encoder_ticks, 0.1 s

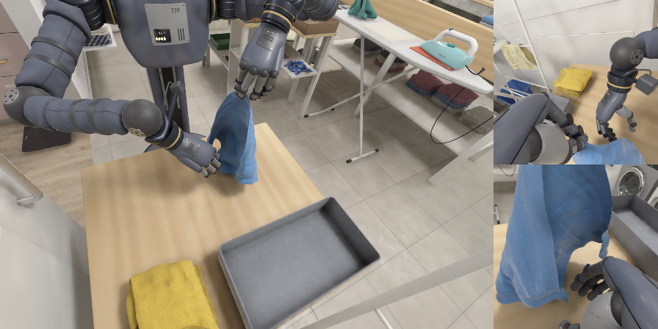R joints 63 31 -60 92 84 -72 14, 529 -34 892, -37 20 -91, 69 71 -13, 42, tips 15 18 124, 21 76 125, 4 75 125, -12 76 121, -28 78 109. L joints 104 36 -80 93 101 -70 24, 543 54 1101, -16 -14 -98, -76 64 4, 0, tips 13 -43 124, 22 -47 125, 8 -51 126, -13 -47 122, -27 -48 109. Torso joints 626. Base. Camera 929 -160 1389, -52 36 -77, 44 89 12
2765,2403,1370,3090,3000,1228,2211,42,15,18,124,21,76,125,4,75,125,-12,76,121,-28,78,109,3234,2460,1132,3108,3194,1247,2320,0,13,-43,124,22,-47,125,8,-51,126,-13,-47,122,-27,-48,109,626,0,0,2048

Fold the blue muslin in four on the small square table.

2754,2397,1361,3115,2979,1241,2241,42,15,18,124,21,76,125,4,75,125,-12,76,121,-28,78,109,3234,2459,1132,3108,3193,1247,2322,0,21,-84,100,18,-25,112,5,-38,119,-13,-47,122,-27,-49,109,626,0,0,2048
